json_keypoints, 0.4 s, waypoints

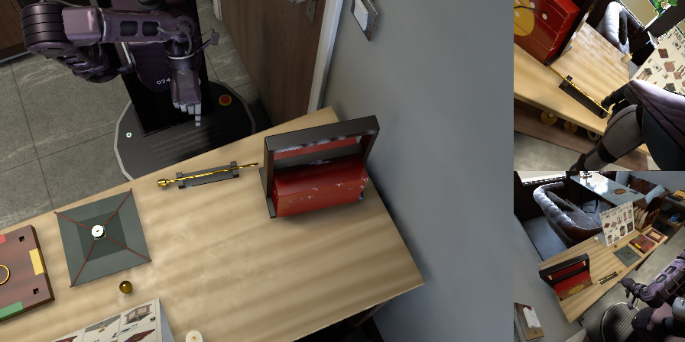R 287 11 127, 0 0 -100, 97 -25 0, 60, tips 13 -11 103, 13 86 105, 5 36 62, -9 33 56, -18 33 50. Base. Camera 945 -103 1301, -36 14 -92, 38 92 0
{"arm": {"points": [286.6, 11.0, 247.3, 248.2, 20.4, 127.3, 325.2, 0.7, 127.4], "thumb": [12.8, -10.8, 103.1], "index": [12.7, 86.2, 104.7], "middle": [5.3, 36.4, 62.4], "ring": [-8.7, 33.5, 55.6], "little": [-18.0, 33.0, 50.2]}, "base": [0.0, 0.0, 0.000]}

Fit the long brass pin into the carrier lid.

{"arm": {"points": [303.4, 2.3, 235.4, 270.1, 10.3, 115.3, 337.1, -6.9, 115.5], "thumb": [12.8, -0.8, 103.1], "index": [12.7, 77.2, 101.7], "middle": [5.2, 36.3, 63.1], "ring": [-8.7, 33.5, 55.3], "little": [-17.7, 33.1, 50.2]}}
